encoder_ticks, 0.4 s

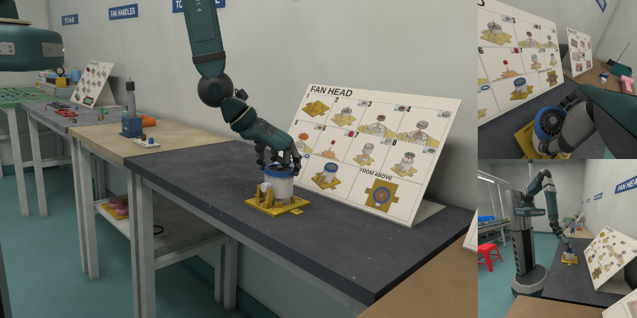R joints 13 62 106 -32 39, 630 -102 92, 30 32 -90, 73 -69 0, 44, tips 14 6 124, 15 86 125, 6 45 63. Torso joints 781. Base. Camera 321 -860 343, 26 93 -27, 97 -26 4
2200,2752,3253,1685,2490,44,14,6,124,15,86,125,6,45,63,781,0,0,2048

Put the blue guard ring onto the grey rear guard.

2207,2839,3288,1399,2769,29,16,20,123,16,72,124,6,44,63,781,0,0,2048
